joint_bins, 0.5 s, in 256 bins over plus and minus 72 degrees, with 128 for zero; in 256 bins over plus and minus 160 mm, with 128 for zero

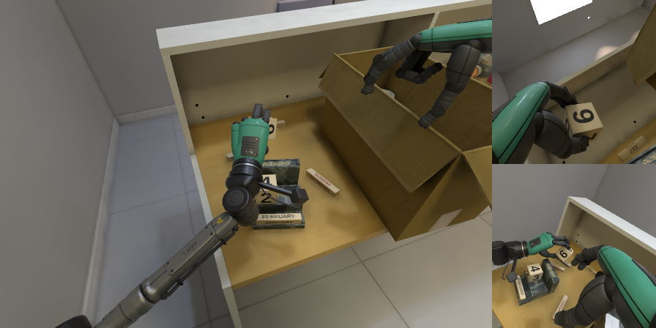R joints 81 43 -43 90 104 -78 -13, 554 -102 293, -13 35 -93, 52 82 23, 80, tips 15 -1 124, 23 94 125, 7 94 125, -10 40 66, -21 39 60. L joints 23 19 -31 108 -68 -42 76, 634 131 160, 90 14 -40, -41 -1 -91, 45, tips 15 -16 124, 24 -76 126, 7 -76 126, -10 -42 56, -22 -41 51. Torso joints 182. Base. Head 16 31. Camera 175 24 482, 70 23 -68, 27 -96 -5

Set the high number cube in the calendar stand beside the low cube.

143 106 115 93 121 129 152 211 128 128 128 128 128 128 128 128 128 128 128 128 128 128 128 127 121 118 121 87 115 176 81 128 128 128 128 128 128 128 128 128 128 128 128 128 128 128 128 128 128 128 128 128
